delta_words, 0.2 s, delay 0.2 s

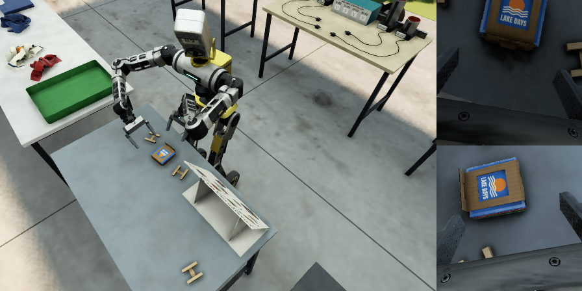R -399 1148 925, 55 69 -47, -65 0 -76, 110. L -244 1159 975, -39 80 -46, -76 0 65, 110. Base. Camera 1256, 0 79 61, 100 0 0

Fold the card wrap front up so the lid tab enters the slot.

done
